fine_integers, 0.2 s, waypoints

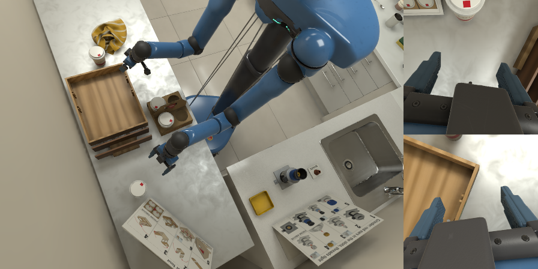R 526 -307 1041, 19 -41 -89, -90 -43 0, 94. L 642 235 1038, 45 7 -89, 15 -99 0, 94. Base. Camera 744 385 2145, -31 -15 -94, -84 51 19
52552,-30696,104104,23930,-15180,5723,9400,64234,23502,103825,-30136,-2355,-7233,9365,0,0,0

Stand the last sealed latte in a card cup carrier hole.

52521,-30799,104089,23934,-15187,5722,9400,64164,23406,103892,-30126,-2349,-7241,9365,673,1395,-693
